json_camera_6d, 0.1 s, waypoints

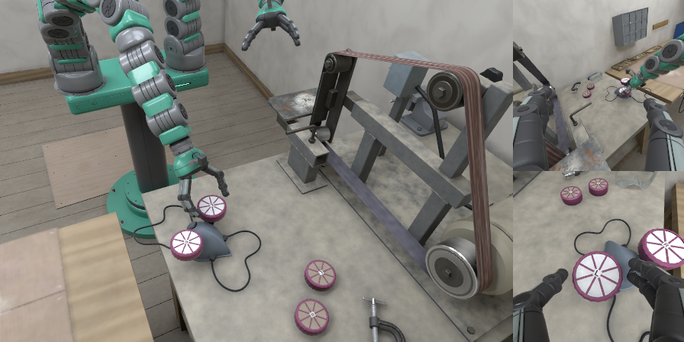R -123 81 919, 41 89 22, -68 46 -58, 87, tips 0 -53 145, 12 51 147, -12 51 146. L 40 -365 985, -3 86 -50, -98 8 20, 126, tips 0 75 145, 12 -74 147, -12 -74 147. Camera 1610, 8 -71 -70
{"right": {"position": [-0.123, 0.081, 0.919], "rotation": [0.611, -0.091, -0.786, -0.677, 0.455, -0.578], "gripper": 0.087, "thumb": [0.000, -0.053, 0.145], "index": [0.012, 0.051, 0.147], "middle": [-0.012, 0.051, 0.146]}, "left": {"position": [0.040, -0.365, 0.985], "rotation": [-0.213, -0.497, -0.841, -0.977, 0.078, 0.201], "gripper": 0.126, "thumb": [0.000, 0.075, 0.145], "index": [0.012, -0.074, 0.147], "middle": [-0.012, -0.074, 0.147]}}

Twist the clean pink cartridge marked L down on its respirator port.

{"right": {"position": [-0.122, 0.078, 0.917], "rotation": [0.725, -0.069, -0.686, -0.569, 0.501, -0.652], "gripper": 0.087, "thumb": [0.000, -0.053, 0.145], "index": [0.012, 0.051, 0.147], "middle": [-0.012, 0.052, 0.146]}, "left": {"position": [0.041, -0.365, 0.985], "rotation": [-0.213, -0.497, -0.841, -0.977, 0.079, 0.200], "gripper": 0.126, "thumb": [0.000, 0.075, 0.145], "index": [0.012, -0.074, 0.147], "middle": [-0.012, -0.074, 0.147]}}
